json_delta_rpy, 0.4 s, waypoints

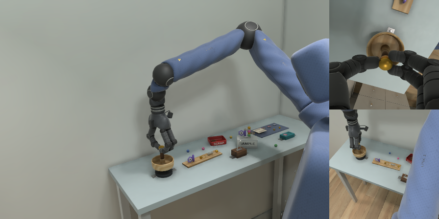R 710 18 965, 1 0 -100, -100 6 -1, 13, tips 0 -19 158, 15 17 159, -15 17 159. Camera -81 794 1505, 66 -68 -30, -73 -67 -8

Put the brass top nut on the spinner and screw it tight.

{"arm": {"position": {"x": -1.1, "y": -2.2, "z": 0.5}, "rotation": {"roll": 0.2, "pitch": 0.5, "yaw": -45.4}, "grip": 0.00, "thumb": {"thumb_x": 0.0, "thumb_y": 9.3, "thumb_z": -5.4}, "index": {"index_x": 0.0, "index_y": -8.6, "index_z": -4.1}, "middle": {"middle_x": 0.0, "middle_y": -8.0, "middle_z": -3.9}}}
